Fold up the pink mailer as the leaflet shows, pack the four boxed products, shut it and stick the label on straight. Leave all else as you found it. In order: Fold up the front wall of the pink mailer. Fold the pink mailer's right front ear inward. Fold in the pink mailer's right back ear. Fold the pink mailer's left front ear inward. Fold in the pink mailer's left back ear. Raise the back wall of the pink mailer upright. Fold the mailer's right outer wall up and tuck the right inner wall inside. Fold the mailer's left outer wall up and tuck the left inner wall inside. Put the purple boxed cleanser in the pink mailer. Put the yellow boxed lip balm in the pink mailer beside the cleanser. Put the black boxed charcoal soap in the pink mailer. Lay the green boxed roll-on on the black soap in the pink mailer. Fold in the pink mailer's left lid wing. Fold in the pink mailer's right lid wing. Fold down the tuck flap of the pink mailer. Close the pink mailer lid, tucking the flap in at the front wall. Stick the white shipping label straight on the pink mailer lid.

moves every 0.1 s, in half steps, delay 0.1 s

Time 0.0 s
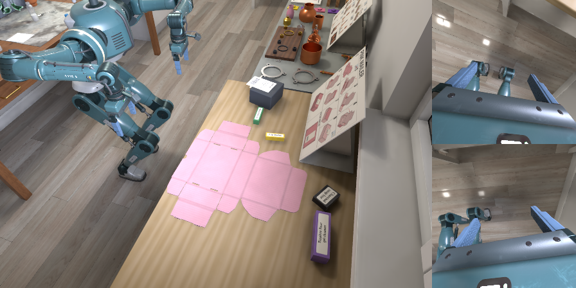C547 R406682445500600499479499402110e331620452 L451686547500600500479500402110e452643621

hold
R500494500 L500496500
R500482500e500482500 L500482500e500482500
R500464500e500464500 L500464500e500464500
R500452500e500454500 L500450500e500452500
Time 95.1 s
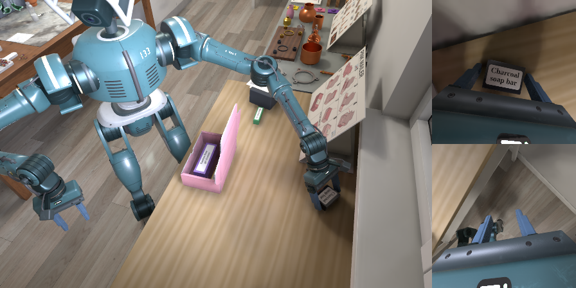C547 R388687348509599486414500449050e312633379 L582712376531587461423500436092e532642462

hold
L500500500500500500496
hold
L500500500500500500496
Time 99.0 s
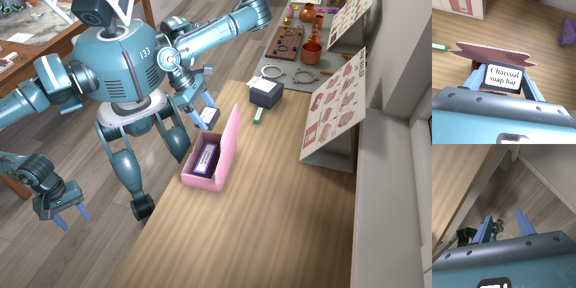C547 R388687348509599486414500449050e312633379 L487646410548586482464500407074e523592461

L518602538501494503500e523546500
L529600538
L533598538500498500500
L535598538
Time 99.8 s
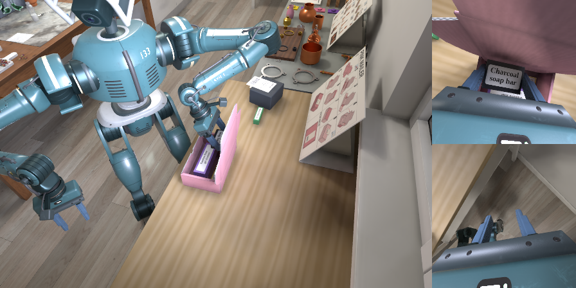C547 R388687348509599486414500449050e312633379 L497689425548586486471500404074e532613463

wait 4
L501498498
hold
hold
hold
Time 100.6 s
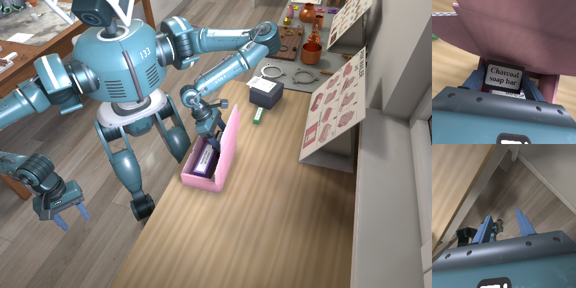C547 R388687348509599486414500449050e312633379 L497690425548586485471500404074e533614464

L497532497
L495564496499500502500
L497582497
L498578499e500566487
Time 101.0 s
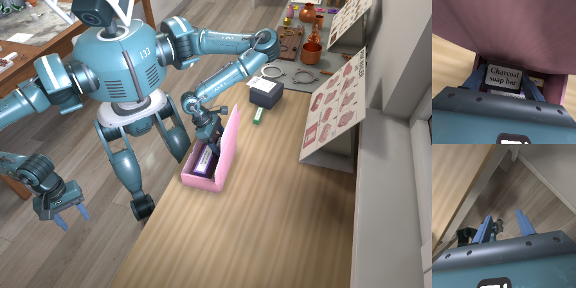C547 R388687348509599486414500449050e312633379 L497699425548587485471500404074e532618461

L499562502e502562494
L499540502e501546503
L500520500e501528504
hold
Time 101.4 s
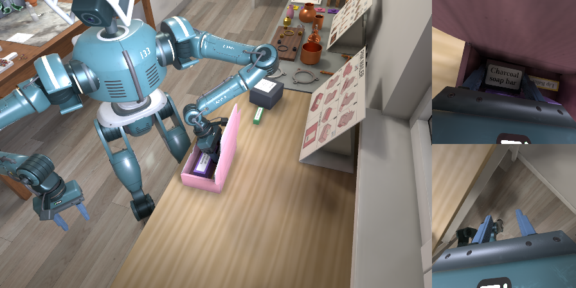C547 R388687348509599486414500449050e312633379 L497710425548587485471500404074e532630460

hold
hold
L500500500500500500510
L500500500500500500506
hold
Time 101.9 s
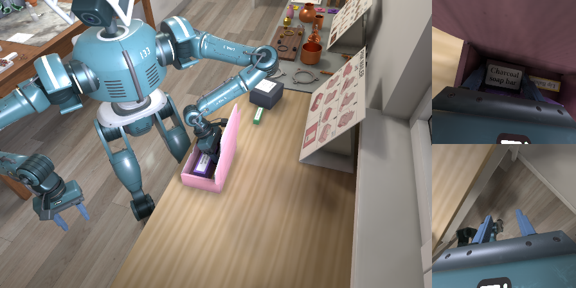C547 R388687348509599486414500449050e312633379 L497711424548587485471500404075e533632460

hold
L500494500
L500466500
L500432500
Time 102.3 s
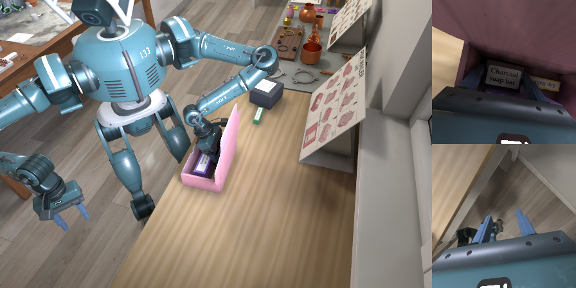C547 R388687348509599486414500449050e312633379 L497710425548587485471500404080e533631460

L499406497e506442517
L496398494e502434513
L482400480502504501500
L469404467504506501500
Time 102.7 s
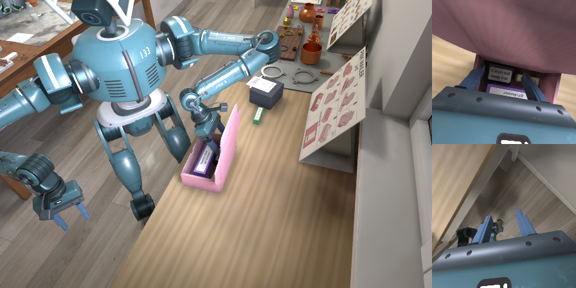C547 R388687348509599486414500449050e312632379 L496693424547587485471499404080e534621463

L461406456504508501500
L461408454503510503500
L467406456504514506500
L482404462506518507500e485450505
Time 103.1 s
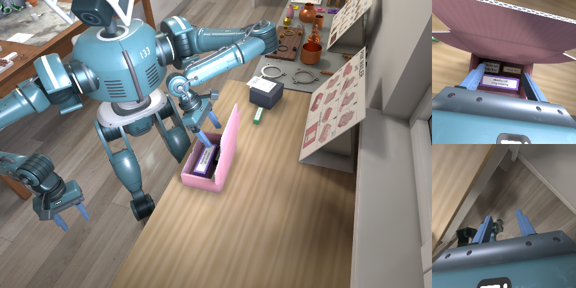C547 R388687348509599486414500449050e312633379 L488670415544588484464501407080e529610459

L508404473507524509500
L533406486509532512500
L556414499512536515500
L571426509512538515500
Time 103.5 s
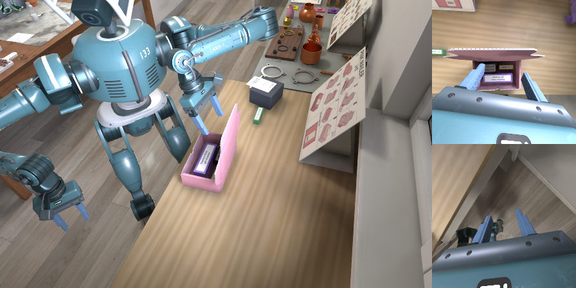C547 R388687348509599486414500449050e312633379 L490650411534592482446503416080e530602465

L584442516512540515500
L591458520512540515500
L594486522512536513500
L595514520511532510500
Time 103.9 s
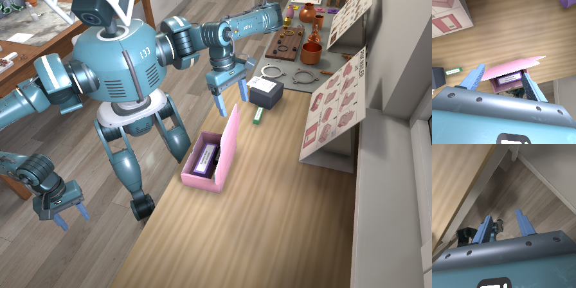C547 R388687348509599486414501449050e312633379 L508639414518597482424502434080e536606483

L587546517508522507500
L578568514505516504500e510538553
L566584511501510503500
L559592509
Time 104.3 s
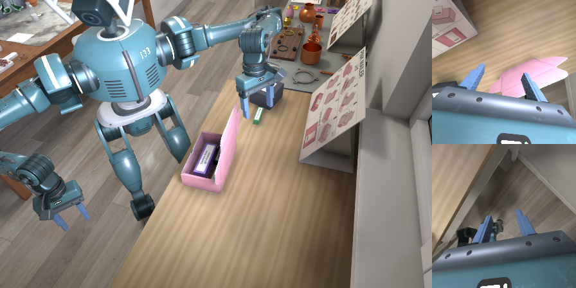C547 R388687348509599486414501449050e312633379 L526649418510598485415500447080e539614495

L555596507502502501500
L550588508502502501500
L532554505500502500500
L512520502
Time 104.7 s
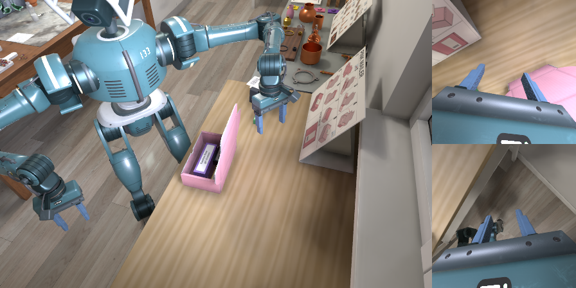C547 R388687348509599486414501449050e312633379 L536666419508599486414500448080e540622501

hold
hold
B500500501
B500498506
B500494516
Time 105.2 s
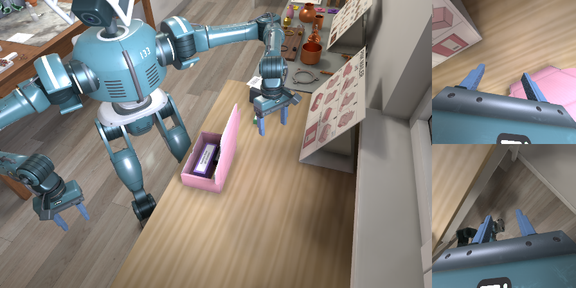C547 R388687348509599486414500449050e312633379 L537669420509599485414500449080e540623502

B499490528
B499486539
B499483550
B499480559
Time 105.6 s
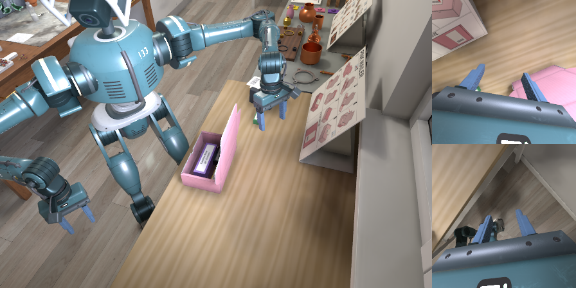C547 R394687345510599486418500443050e316633371 L538669427510599486418500442080e535623510

B499477566
B499475572
B499473577
B499472581
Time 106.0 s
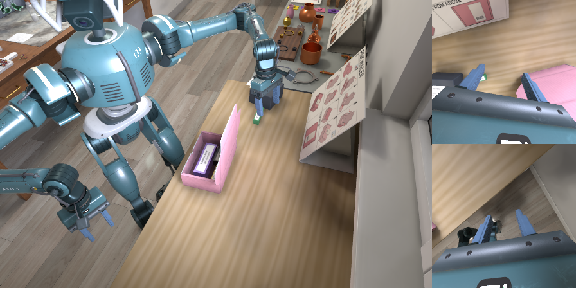C547 R408687341512599488428500430050e329633351 L537669445512598488428500430080e518623528

B499472582
B499473580
B499473578
B499474574
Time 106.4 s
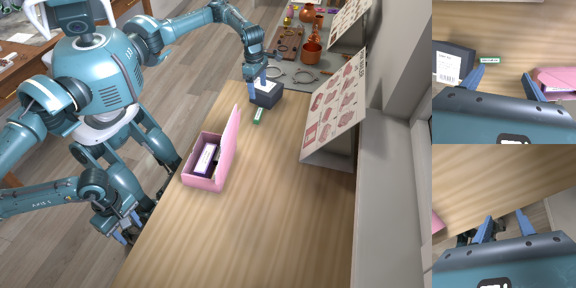C547 R433687338515599492449500414050e351633330 L529669473515598491449500414080e492623547

B499477568
B499480560
B499482551
B499486541
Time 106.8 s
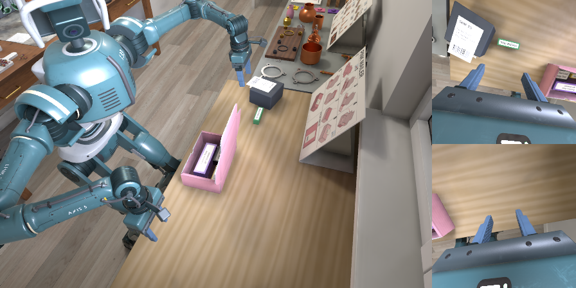C547 R451687341516599495467500405050e372633316 L519669492516598494468500405080e468623557

B499489531
B499494519
hold
hold
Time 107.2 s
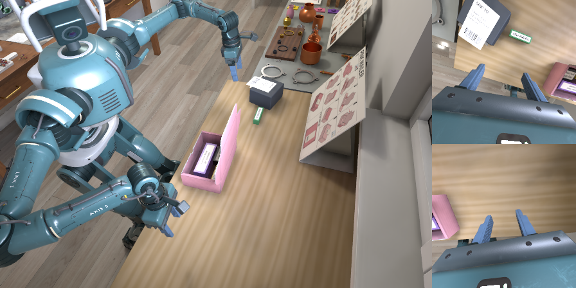C547 R459687344516599496476500403050e384633311 L513669500517598496476500403080e455623561

hold
hold
hold
L519530483497504490521
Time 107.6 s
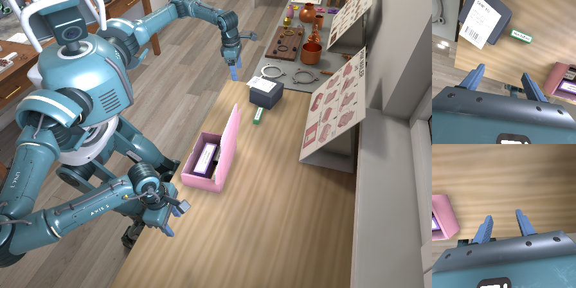C547 R459687344517599497477500403050e384633311 L512669501517599496477500403080e455623561

L538558467494506481500
L547574458493508478500
L547572458494508476500
L547572458492508476500
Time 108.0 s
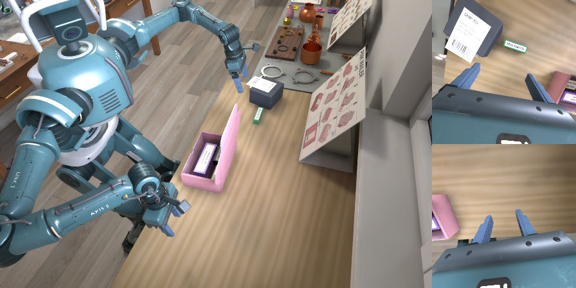C547 R459687344517599497477500403050e384633311 L520680494528596492473500404101e458626559

L547570460492508476500
L547572460492508476500
L544568461493508478500e521522478
L529542474495506485500e514512484
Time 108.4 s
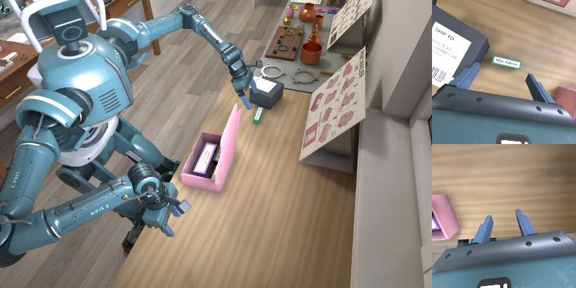C547 R459687344517599496477500403050e384633311 L529693487542590486468500405101e462632555

Le504506495
L500502500
hold
L503506499
